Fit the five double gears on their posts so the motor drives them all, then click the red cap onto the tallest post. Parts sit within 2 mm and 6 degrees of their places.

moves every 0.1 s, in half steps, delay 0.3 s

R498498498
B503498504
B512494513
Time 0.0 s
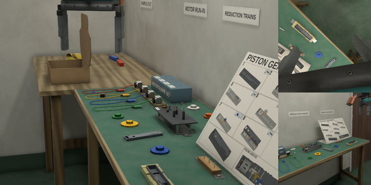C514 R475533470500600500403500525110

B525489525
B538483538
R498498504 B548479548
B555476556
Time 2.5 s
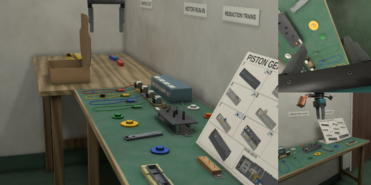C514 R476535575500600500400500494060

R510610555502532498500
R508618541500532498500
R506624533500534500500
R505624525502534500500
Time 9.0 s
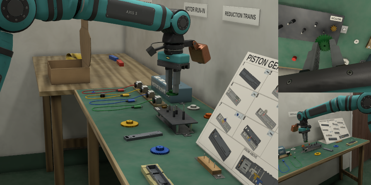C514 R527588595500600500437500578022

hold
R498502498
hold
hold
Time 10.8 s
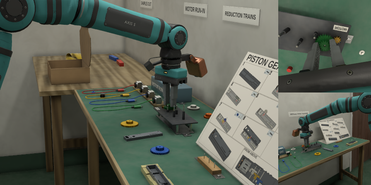C514 R526599594500600500436500577022

hold
hold
R498498498500500500510
R498498498500500500508
hold
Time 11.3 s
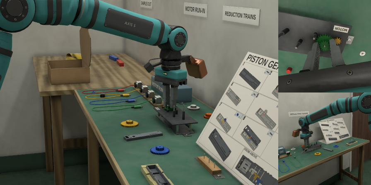C514 R526599594500600500436500577022

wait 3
R500490498
R502480498
R514468502502490500500
R532460504502470500500
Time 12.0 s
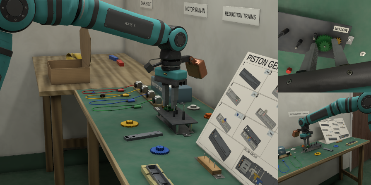C514 R526600594500600500436500577030

R551462508500444500500
R569468512500422500500
R581478515500410498500
R585488513500402500500
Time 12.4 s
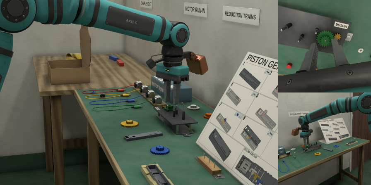C514 R528595594500600500431500572030

R585498513500402500510
R585506513500406500500
R579516513500422500500
R567524511500442500500
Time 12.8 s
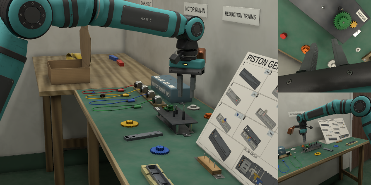C514 R543591597500600500402500522032

R549532507500464500500
R532534506
R518532502
R508524499
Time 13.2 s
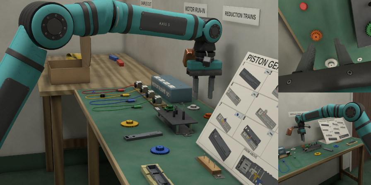C514 R556594599500600500402500480040

R502516498
R500508498
hold
R498498498
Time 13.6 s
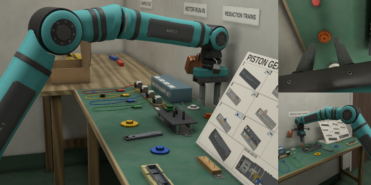C514 R560600600500600500404500472040

hold
hold
R498508498500502500500
R498520498500504500500
R498528498500508500500
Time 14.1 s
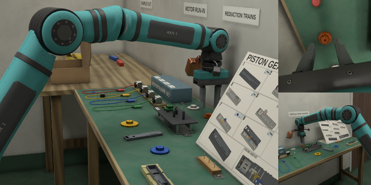C514 R561602600500600500404500472040

R498528500500508498500
R498522500
R498516498
hold
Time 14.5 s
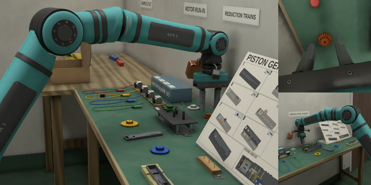C514 R561605600500600500403500475040

R498500498502500500500
hold
R498496498500500500471
R498496498500500500500
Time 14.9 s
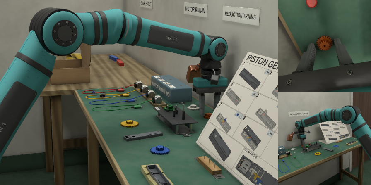C514 R560609600500600500403500477040

hold
hold
hold
hold
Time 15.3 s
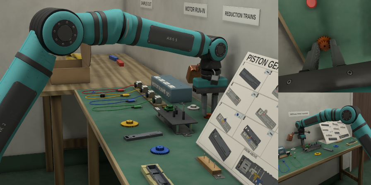C514 R560609600500600500403500477022

R496474498
R492450495
R477420489500498500500
R456406483500496500500
R426412474500494500500
R401432463500494500500
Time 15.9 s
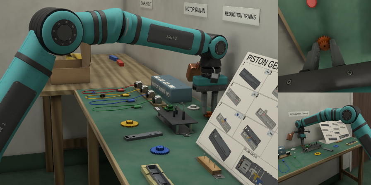C514 R560604600500600500403500477022

R384462457500494500500
R380482457500494500500
R390496460500494500500
R405502465500494502500
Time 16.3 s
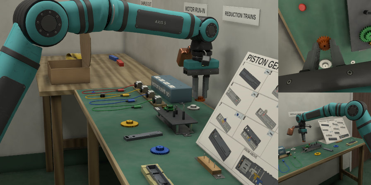C514 R547590595501600500404501474022

R431508472500494502500
R454510483
R475506489
hold
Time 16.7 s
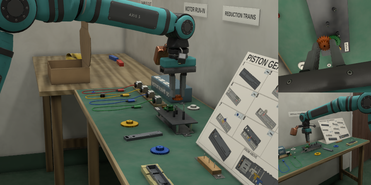C514 R528590589501600500405501470022

hold
hold
hold
R498500498500498500500
